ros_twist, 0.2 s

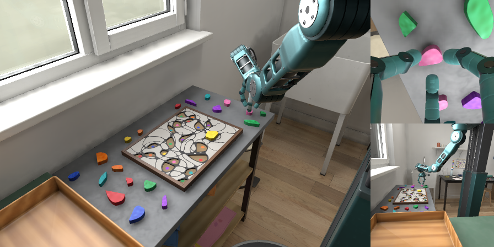R 367 -391 822, 0 0 -100, 67 74 0, 33, tips 0 -25 153, 22 12 153, -22 12 153. Base. Camera -17 576 1447, 49 -65 -58, -80 -60 -1

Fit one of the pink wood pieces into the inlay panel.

twist: {linear: {x: 0.000, y: -0.001, z: -0.007}, angular: {x: 0.00, y: 0.00, z: 0.00}}
gripper: {position: 0.033}
thumb: {thumb_x: 0.000, thumb_y: 0.000, thumb_z: 0.000}
index: {index_x: 0.000, index_y: 0.000, index_z: 0.000}
middle: {middle_x: 0.000, middle_y: 0.000, middle_z: 0.000}
cmd_vel: {linear: {x: 0.000, y: 0.000}, angular: {z: 0.00}}
